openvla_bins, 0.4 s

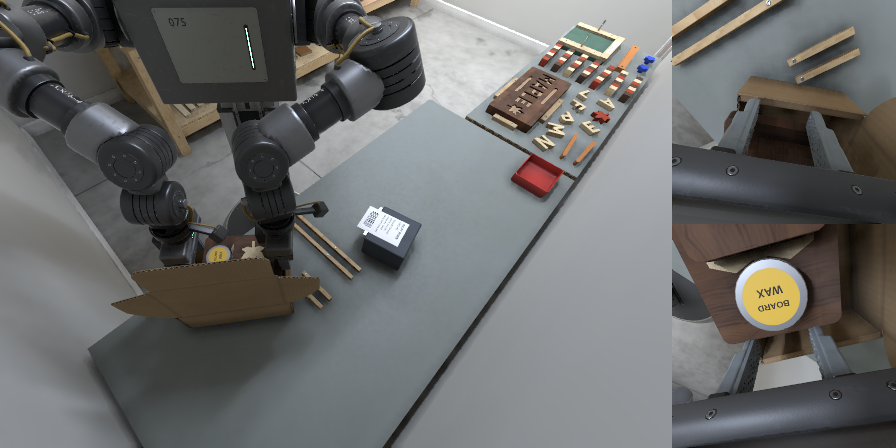R -301 77 662, -6 53 84, 10 84 -53, 51. L -113 65 678, -2 54 84, 10 84 -53, 50. Base. Camera 1594, 4 -54 -84

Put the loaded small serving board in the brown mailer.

117 146 116 128 124 122 117 117 141 119 130 123 122 116 128 128 128
